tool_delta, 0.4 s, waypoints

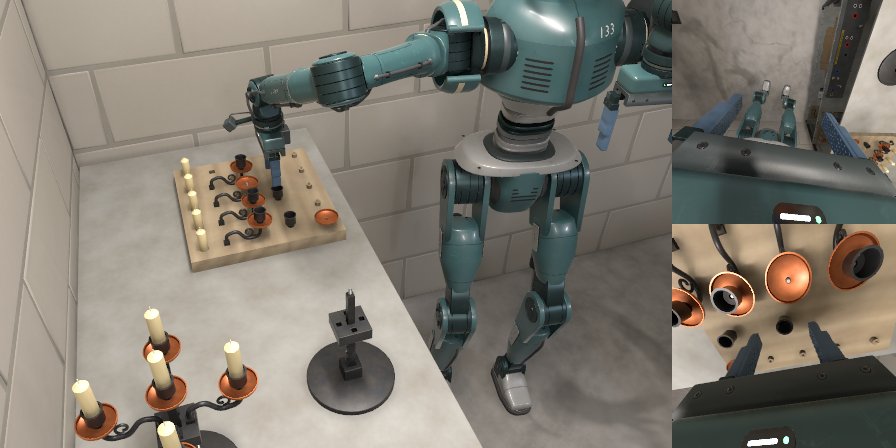R -163 812 1195, 0 100 -1, -29 1 96, 66. L 477 523 850, 0 100 0, -99 0 -10, 110. Base. Camera 1780, -1 63 78, 100 2 0

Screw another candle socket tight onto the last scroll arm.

R493499503500499489500 L500500500 B500500500
